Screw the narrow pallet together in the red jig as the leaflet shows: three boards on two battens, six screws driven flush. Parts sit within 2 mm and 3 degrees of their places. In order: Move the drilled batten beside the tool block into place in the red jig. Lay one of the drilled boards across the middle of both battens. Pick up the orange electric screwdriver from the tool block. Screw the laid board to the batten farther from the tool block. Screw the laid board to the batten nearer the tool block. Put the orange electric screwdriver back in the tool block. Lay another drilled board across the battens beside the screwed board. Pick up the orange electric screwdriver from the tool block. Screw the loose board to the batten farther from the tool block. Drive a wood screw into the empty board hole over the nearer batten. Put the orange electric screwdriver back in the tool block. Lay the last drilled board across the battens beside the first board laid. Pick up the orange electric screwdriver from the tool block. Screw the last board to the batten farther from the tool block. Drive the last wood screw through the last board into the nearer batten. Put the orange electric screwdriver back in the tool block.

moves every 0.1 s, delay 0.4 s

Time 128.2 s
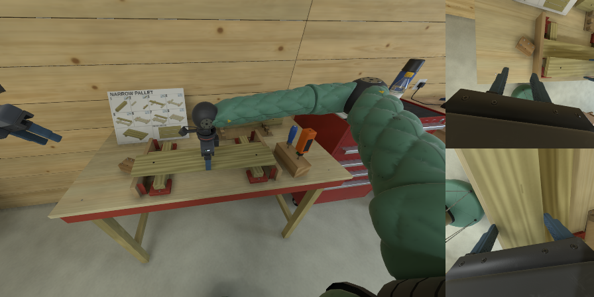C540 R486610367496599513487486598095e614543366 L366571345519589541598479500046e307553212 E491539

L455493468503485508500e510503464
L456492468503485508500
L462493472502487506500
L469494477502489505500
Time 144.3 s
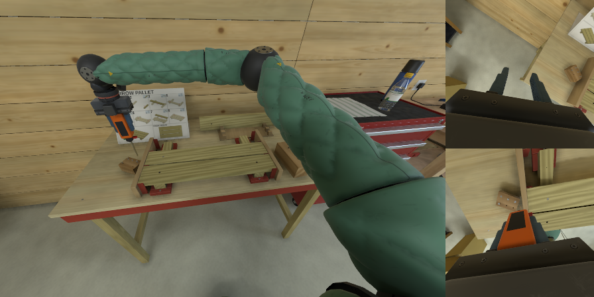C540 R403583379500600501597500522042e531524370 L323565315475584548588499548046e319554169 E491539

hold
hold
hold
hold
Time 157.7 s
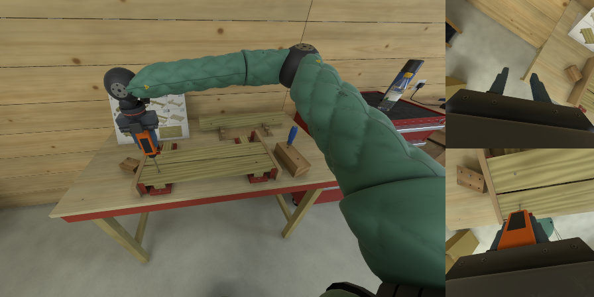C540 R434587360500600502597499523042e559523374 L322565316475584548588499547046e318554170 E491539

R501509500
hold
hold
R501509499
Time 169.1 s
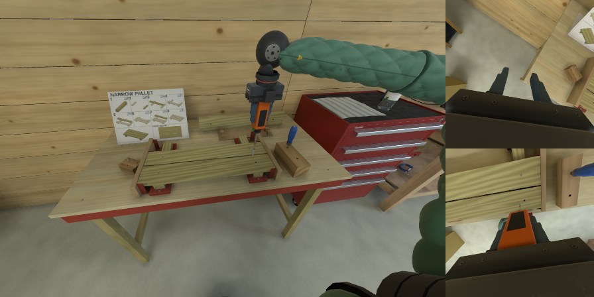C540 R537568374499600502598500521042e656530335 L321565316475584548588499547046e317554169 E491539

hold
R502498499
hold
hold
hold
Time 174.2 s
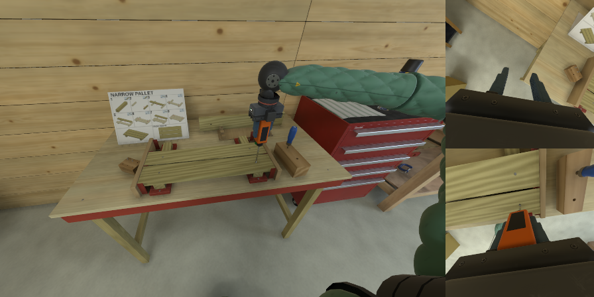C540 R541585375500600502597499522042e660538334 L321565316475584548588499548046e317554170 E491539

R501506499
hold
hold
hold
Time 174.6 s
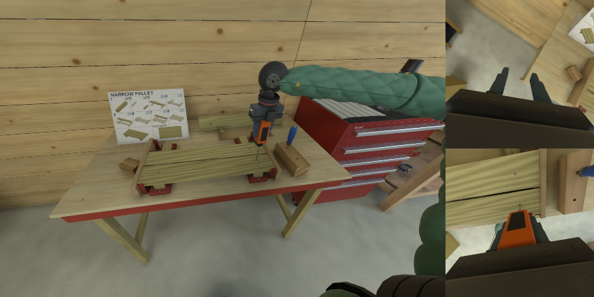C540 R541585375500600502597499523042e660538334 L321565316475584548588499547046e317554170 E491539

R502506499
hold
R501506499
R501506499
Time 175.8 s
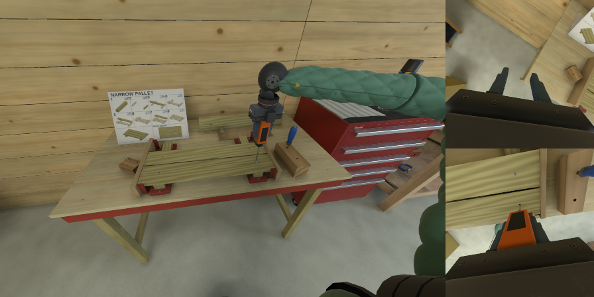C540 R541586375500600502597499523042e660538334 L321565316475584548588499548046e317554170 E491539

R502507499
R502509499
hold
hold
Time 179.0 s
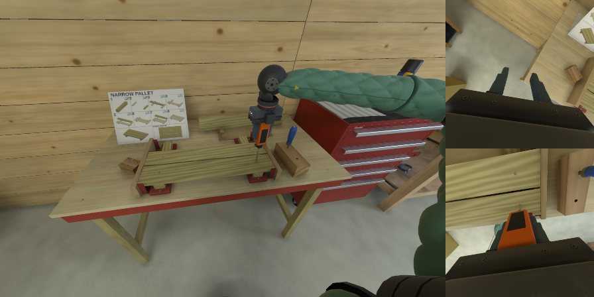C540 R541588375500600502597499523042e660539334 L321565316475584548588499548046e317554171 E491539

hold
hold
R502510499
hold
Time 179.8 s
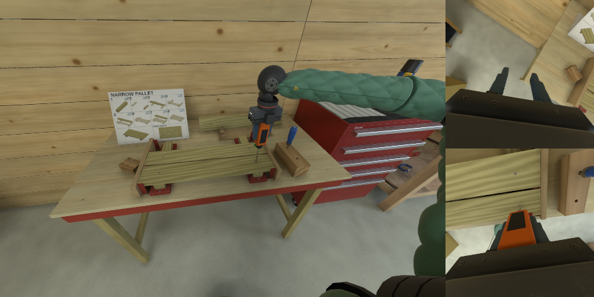C540 R541588376500600502597499523042e660539335 L321565316475584548588499548046e317554171 E491539

hold
hold
R502510499
hold
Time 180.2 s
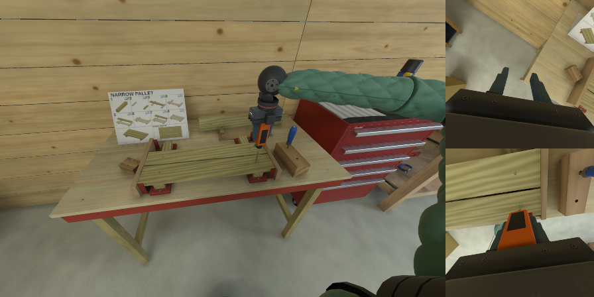C540 R541588376500600502597499523042e660539334 L321565316475584548588499547046e317554171 E491539

hold
R501510500
hold
R502510499
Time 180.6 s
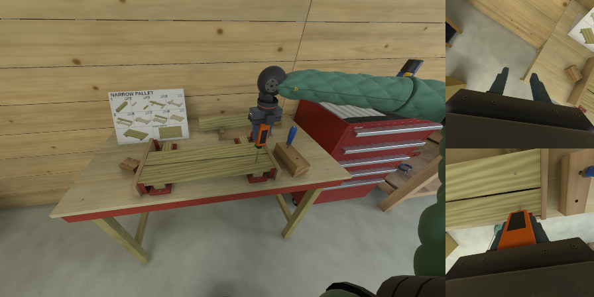C540 R541588376500600502597499523042e660539335 L321565316475584548588499548046e317554171 E491539

R502510499
hold
hold
R501512499
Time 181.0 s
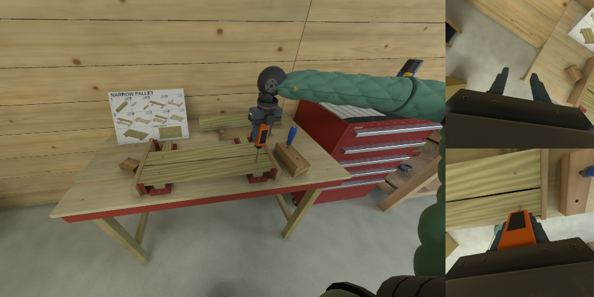C540 R541589376501600502597499523042e660540335 L321565316475584548588499548046e317554171 E491539

R501513499
Re498501502
R502514500
hold
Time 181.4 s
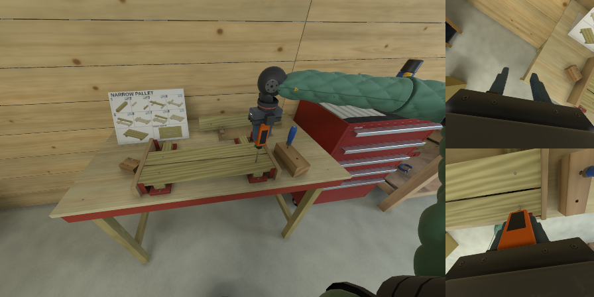C540 R541589376500600502597499524042e660540335 L321565316475584548588499547046e317554171 E491539

hold
hold
hold
hold
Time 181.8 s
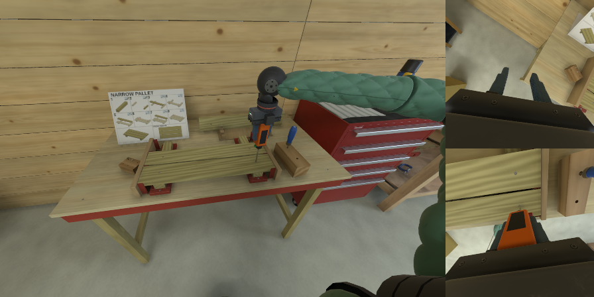C540 R541589376501600502597499524042e660538335 L321565317475584548588499548046e317554171 E491539

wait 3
R502505499 L520499515500506500500
R502495499 L538500530500512500500
R505483500 L546501536501514501500
R509473500 L546500534501514500500
R524475499 L545500532501514500500
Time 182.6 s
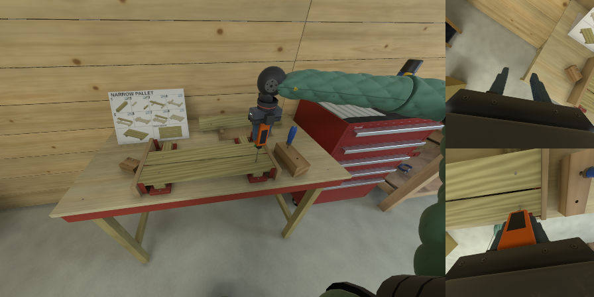C540 R541588376500600502597499524042e660539335 L322565317475584548588499547046e317554171 E491539

R541483500 L546500533501515500497
R551490502e529507466 L546500533501515500500
R553492504e526506466 L547501535500514500500
R551492505e524506467 L546502536500514500500
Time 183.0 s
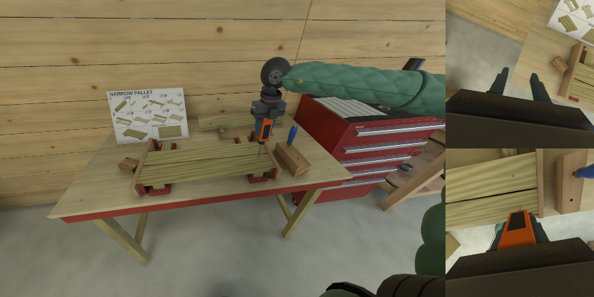C540 R543582375500600502598499522042e661537332 L341566331485584552596499528046e312552184 E491539

R550493505e522509468 L544503535500514499500
R547495504500500500500e519509470 L544502534501515499500
R543498502 L545501533501515500500e500500556
R536499502500500500500 L546501534501515500500e503497559
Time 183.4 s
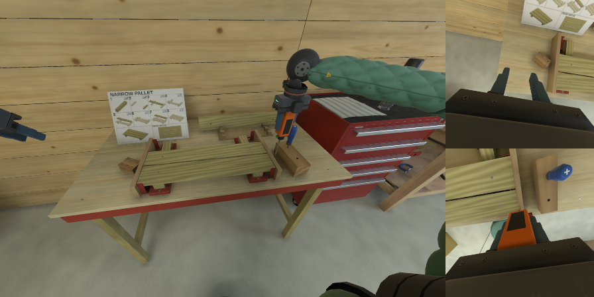C540 R564578377500600502598500522042e672539318 L360567347497584555600500506043e307552205 E491539

R528501502 L545501534501514500500
R519503501 L544502533500514500500
R512503500 L544501534500514500497
L544501533501514500500
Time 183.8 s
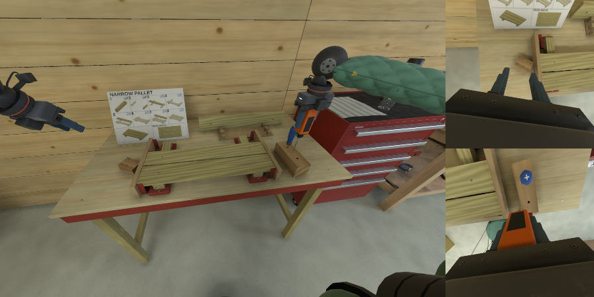C540 R583577378500600502598500522042e681543303 L379568362509584554599499484043e306553228 E491539

R501499498 L545502534501515499500
L544502533501515499500e517502555
L544501533501514500500
L544500533501514500500
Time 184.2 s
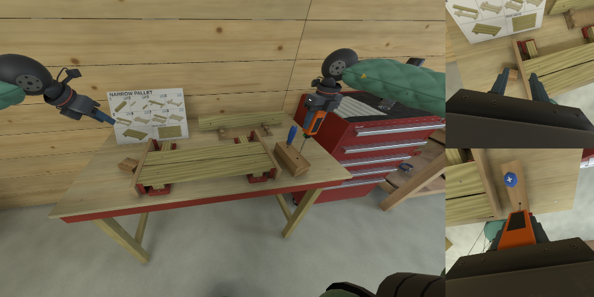C540 R590579379500600502598500522042e684545296 L398569377520584551593500464042e308552251 E491539

L544501532501514500500
L544501532501514500500
L543501532501514499500e529503551
L537501528500513499500
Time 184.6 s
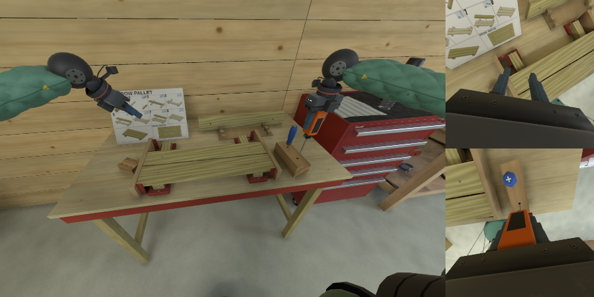C540 R591579379500600502598500522042e684545296 L417570391531583546584500445040e315553274 E491539

L529500522501510500497
L522500516501507500497
L516499511501505500497
L507499505
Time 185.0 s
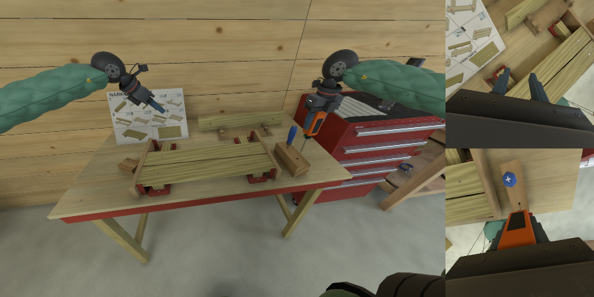C540 R590580379500600502598500522042e684546295 L436572405540583539570499429040e326555295 E491539

L502499500500501499500
hold
hold
hold
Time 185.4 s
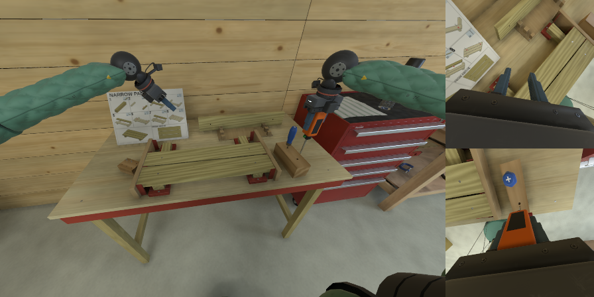C540 R590580378500600502598500522042e684545295 L445573412543583535563500422037e333556306 E491539

hold
hold
L498499499
R498497499 L497499499
R497497499 L496499499
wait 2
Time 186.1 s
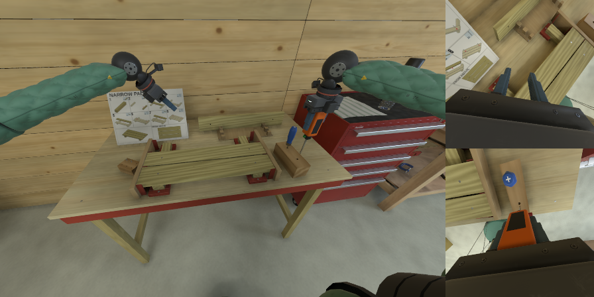C540 R590580378500600502598500522042e684545295 L445573412544583535562499422037e334556306 E491539

hold
hold
R499497498
hold
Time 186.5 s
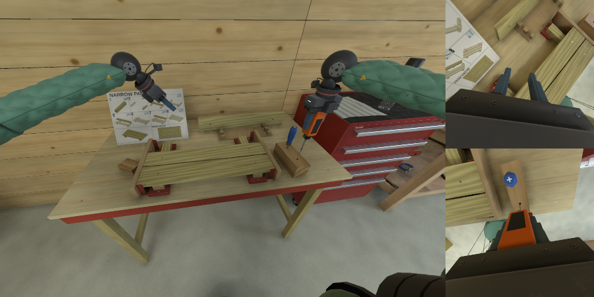C540 R590580379500600502598500522042e684545295 L444573412544583535562499422037e333556306 E491539

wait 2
R499509499
R499520499
R500520499
R500514499
R499516498
R498521498
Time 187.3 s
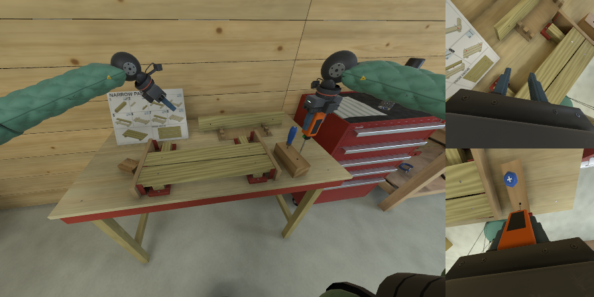C540 R590581378500600502598500522042e684546295 L444573412544583535562499422037e333556306 E491539

R499526499
R499527499
R500520498
R499511498
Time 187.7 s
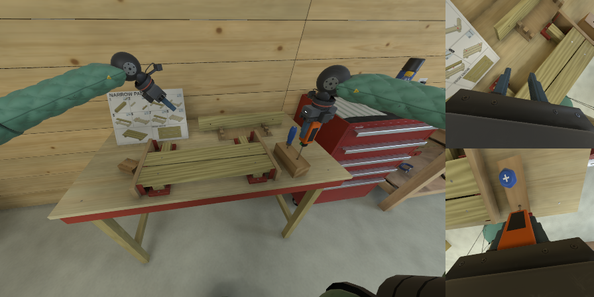C540 R590590378500600502598500522042e685548294 L444573412544583535562499422037e333556306 E491539

R499503498 L499498498
hold
hold
hold
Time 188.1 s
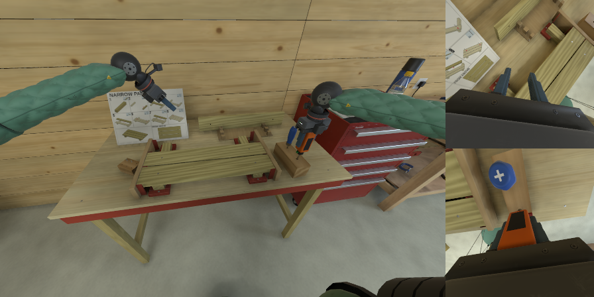C540 R590602378500600502598500522042e685551294 L444573412544583535562499422037e333556306 E491539

R499498499499500500524
hold
hold
hold
hold
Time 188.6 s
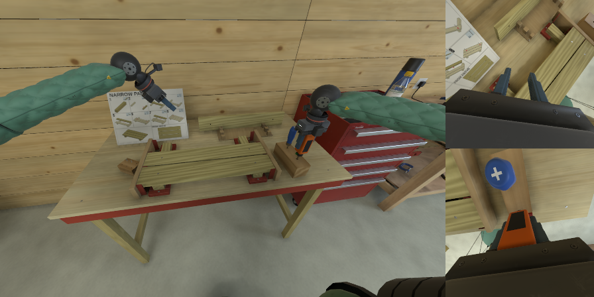C540 R590604378500600502598500522042e685551294 L444573412544583535562499422037e333556306 E491539

hold
hold
hold
R500478499 L516504512501503500500
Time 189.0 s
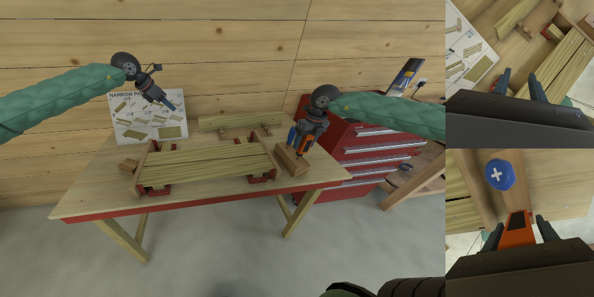C540 R590603378500600502598500522066e685551294 L444573412544583535562499422037e333556306 E491539

R500458499 L533510525501506500500
R500451500e497495508 L541513530500508500500e537507541
R500452500500499500506e495488510 L540513531500508499500e537508540
R501458505501497499500e494485511 L539512530501507499500e538509536
R504463512503494497519 L538512529501507499500
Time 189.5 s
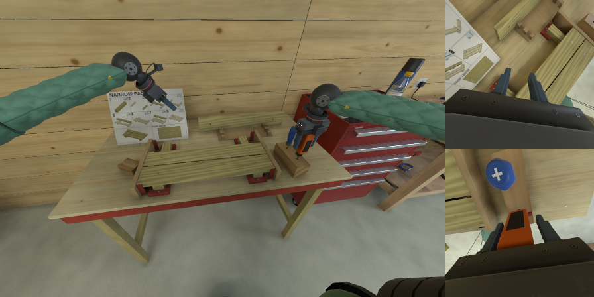C540 R590600379500600501598500522066e685551294 L447573415545582534561500421037e336557309 E491539

R508474522505490496500 L539511529501507499500
R511483530507487495513 L539512529501507499500
R513485534508486495500 L541512531501507499500
R513485533507486495508 L539512530501507499500
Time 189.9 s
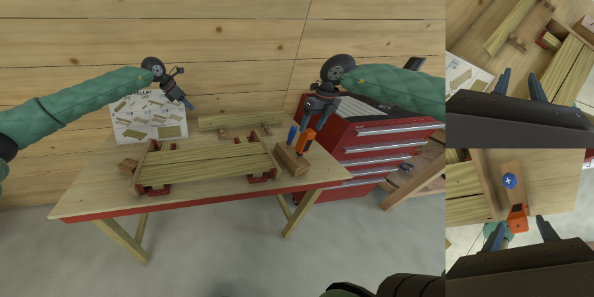C540 R590580380500600502597500524067e684545295 L464579428549582529551499414037e350558324 E491539

R510487527506488495500 L538511529501507499500
R507488522506490496504 L538511529501507499500
R505491517505492497500 L538511529501507499500
R504493511503494498500 L538512529501507499500
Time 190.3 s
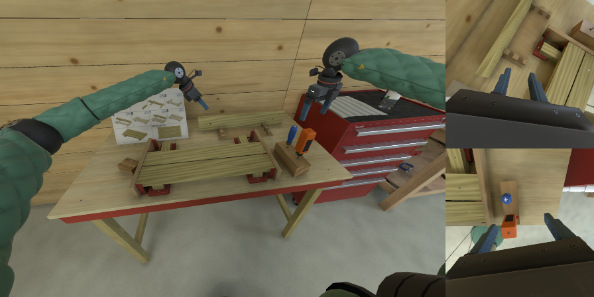C540 R595572392505599512591491540098e682543300 L482585441553582523542499409037e368562337 E491539

R502495505502497499500 L539512529501507499500
L539513529501507500500
L535514527502507500500
L530516524502506499500
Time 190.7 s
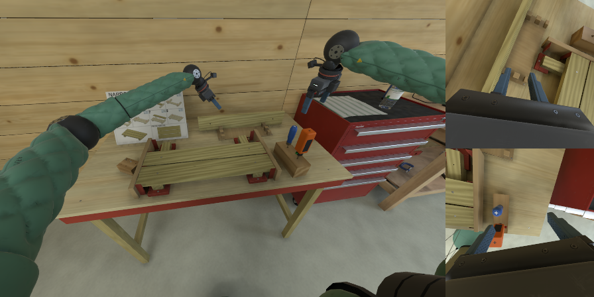C540 R599568402508598520583482553110e680542302 L499591454556581517531499405037e388565347 E491539

L523515518501504499500
L518514514501503500500
L510512508501502500500
L505509503
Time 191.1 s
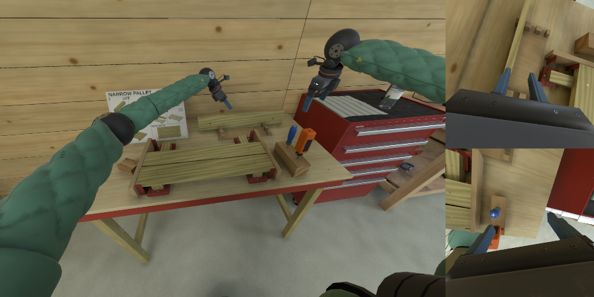C540 R599567404508597522581481555110e679542302 L515597467559580511520499402037e413566355 E491539

L501505500
hold
hold
hold
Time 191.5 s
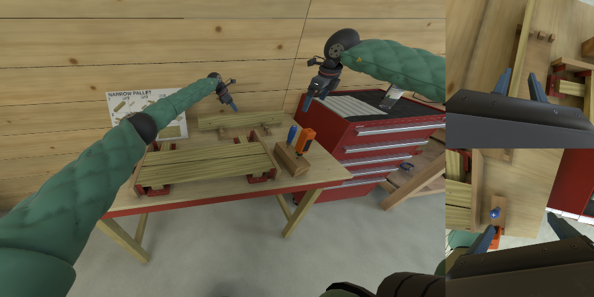C540 R599567404508597522581481555110e679542302 L523604474560580508515500401037e430568357 E491539

hold
hold
hold
L502509499
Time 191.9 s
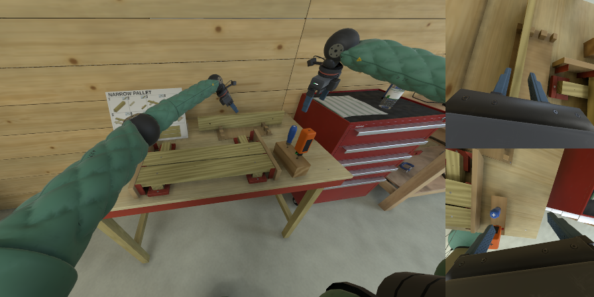C540 R599567404508597522581481555110e679542302 L524606474560580509515500401037e431568357 E491539

L505520500
L506525500
L505520500
L504520499
L505518498
L503510498
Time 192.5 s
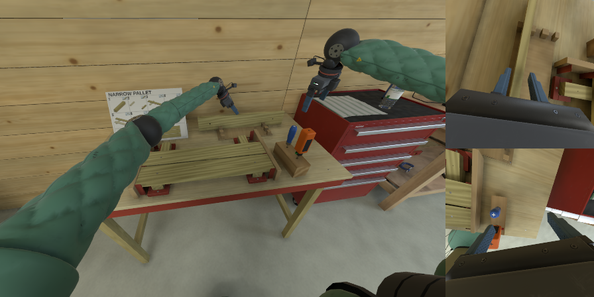C540 R599567404508597522581481555110e679542302 L526611475560580509515500401037e434571357 E491539

L500501498
hold
L498497497500500500463
hold
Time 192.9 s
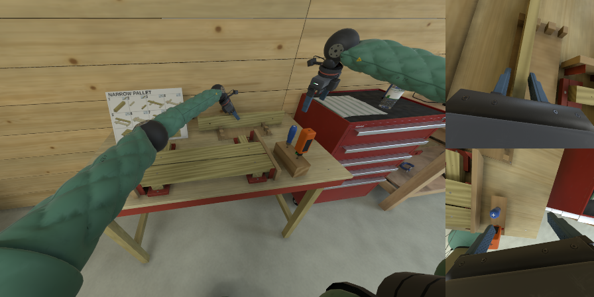C540 R599567404508597522581481555110e679542302 L528620475560580509515500401037e438575356 E491539

hold
L499498498
hold
hold
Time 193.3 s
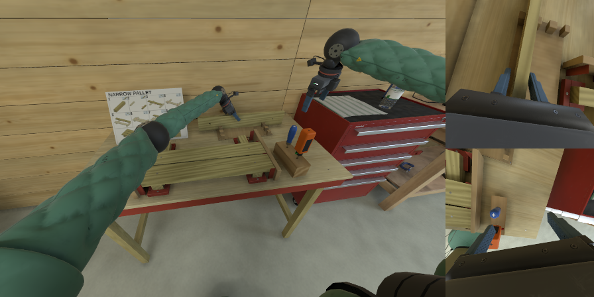C540 R599567404508597522581481555110e679542302 L528621475560580509515500401037e438575356 E491539

R478501496503494498500e493495511 L499475498501500500500
R457503494506489496500 L499453498
R446502492507486495500 L497440495500500499500
R447502491507486495500 L493445489498500498500
R449503491507486495500 L484463476494500498500
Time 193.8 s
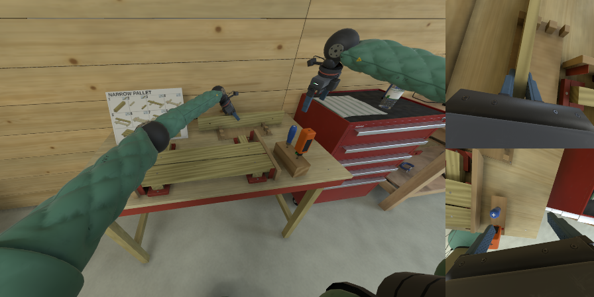C540 R599567404508597522581481555110e679542302 L528621475560580508515499401021e438575356 E491539

R448504492507486495500e481494528 L476477463489500497500
R447504493507486496500 L469488456486500496500
R446503493507486496500 L467490453485501496500
R448504492507486495500 L468491452485501497500
